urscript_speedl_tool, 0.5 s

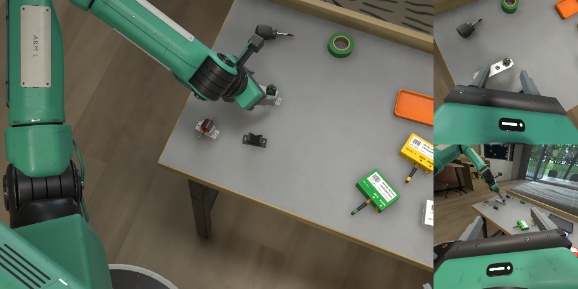R 269 964 122, -29 15 95, 91 -28 32, 110. L 79 1134 609, 47 82 34, 55 3 -83, 68. Camera 1231, -1 92 38, 100 1 0

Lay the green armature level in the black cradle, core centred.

speedl(in_tool([0.001, 0.000, 0.001, 0.00, 0.00, 0.00]), a=5) # right
rq_move(0) # right
speedl(in_tool([-0.010, 0.003, 0.040, 0.01, -0.02, -0.04]), a=5) # left
rq_move(98) # left
